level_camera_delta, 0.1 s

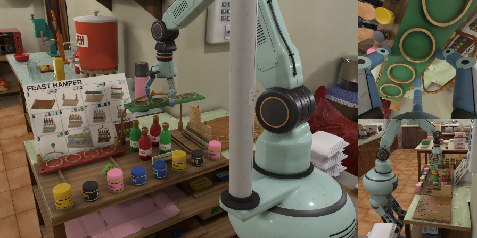R -46 394 1099, -1 100 0, -54 -1 84, 86, tips 0 -61 146, 38 24 146, -40 24 147. Base. Camera 634, 1 40 92, 100 -3 0

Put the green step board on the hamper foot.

R545504529500500499485t500513500i498492499m505490499 B500500500
